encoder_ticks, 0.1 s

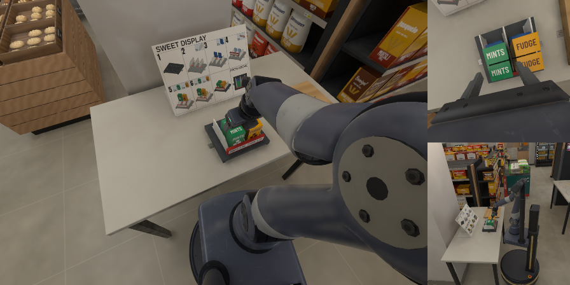R joints 5 -2 122 10 41 -27, 368 1 1009, 34 9 -94, 27 -96 1, 76. Torso joints 494. Base. Head -9 58. Camera 8 143 1505, 52 -8 -85, -16 -99 0
2103,2025,3434,2166,2518,1736,76,494,0,0,2048,1944,2713

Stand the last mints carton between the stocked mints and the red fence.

2107,1957,3389,2119,2636,1775,100,494,0,0,2048,1942,2712
